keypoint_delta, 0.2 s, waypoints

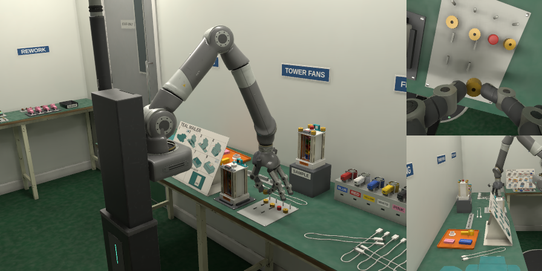R 236 760 1586, 1 100 0, 81 0 -59, 17, tips 0 -22 176, 30 100 175, 0 18 178, -30 96 176. Base. Camera 881, -1 31 95, 100 4 0

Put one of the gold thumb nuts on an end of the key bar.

R470470524513500494481500502t500509497i500499500m500488495r500500500 B500500500
